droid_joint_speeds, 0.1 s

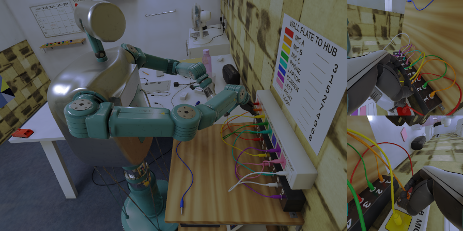R joints 80 -2 -87 51 67 -37 -49, 637 92 166, 64 -8 -77, -2 99 -11, 0, tips 20 38 104, 20 49 104, 7 45 62. L joints 49 42 -53 117 49 -60 -44, 499 115 184, 64 9 -76, 0 99 12, 8, tips 18 -31 106, 18 -63 108, 6 -44 74. Torso joints 354. Base. Camera 407 -685 778, -15 78 -60, 99 8 -15

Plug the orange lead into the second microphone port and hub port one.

[0.00, 0.00, 0.01, 0.00, 0.00, -0.01, 0.00, 1.00, 0.000, 0.000, 0.000, 0.000, 0.000, 0.000, 0.000, 0.000, 0.000, 0.00, 0.00, 0.00, 0.02, -0.01, 0.00, 0.01, 0.92, 0.000, 0.000, 0.000, 0.000, 0.000, 0.000, 0.000, 0.000, 0.000, 0.000, 0.000, 0.000, 0.00]
